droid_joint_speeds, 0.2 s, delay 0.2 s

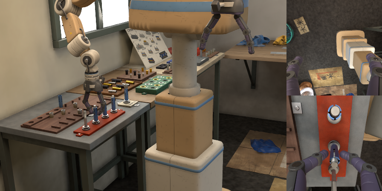R joints 16 63 -80 107 -34 -39 15, 130 -368 54, -1 1 -100, -7 100 1, 22, tips 0 -20 145, 0 19 146. L joints 117 48 -102 133 -84 19 -95, 294 285 415, 0 0 -100, 0 -100 0, 126, tips 0 75 146, 0 -74 147. Torso joints 732. Base. Camera 1383 713 641, -79 -53 -30, -54 84 -3

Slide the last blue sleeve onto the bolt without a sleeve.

[0.03, 0.07, 0.03, 0.15, -0.11, -0.05, 0.10, 0.78, 0.000, 0.000, 0.000, 0.000, 0.000, 0.000, 0.00, 0.00, 0.00, 0.00, 0.00, 0.00, 0.00, 0.00, 0.000, 0.000, 0.000, 0.000, 0.000, 0.000, 0.000, 0.000, 0.000, 0.00]
